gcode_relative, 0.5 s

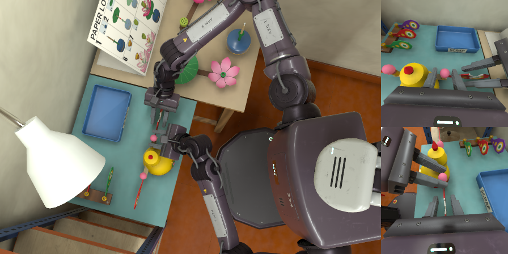R 445 -272 75, 29 63 -72, 91 -42 -1, 30. L 467 -215 88, 67 -31 -67, -42 -91 0, 36. Base. Camera 365 -63 1320, -2 -14 -99, -99 17 0

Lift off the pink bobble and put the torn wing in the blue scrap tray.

T1 G91 G1 X0.4 Y1.6 Z-1.2 A0.0 B0.0 C0.0 S0.3
T2 G91 G1 X0.7 Y-0.7 Z-1.0 A0.0 B0.0 C0.0 S26.0
